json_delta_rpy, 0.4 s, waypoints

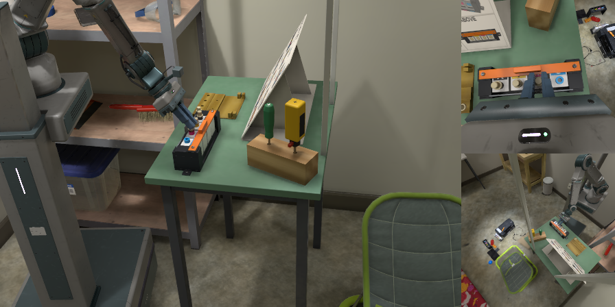R -57 -482 103, -12 -59 -80, -98 20 0, 12. Base. Camera -1382 -698 856, 84 7 -54, 4 -100 -6

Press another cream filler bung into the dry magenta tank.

{"arm": {"position": {"x": -0.5, "y": -0.6, "z": -8.0}, "rotation": {"roll": 0.3, "pitch": 0.1, "yaw": -10.1}, "grip": 0.07}, "base": {"forward": 0.4, "left": 0.0, "turn_left": 0.0}}
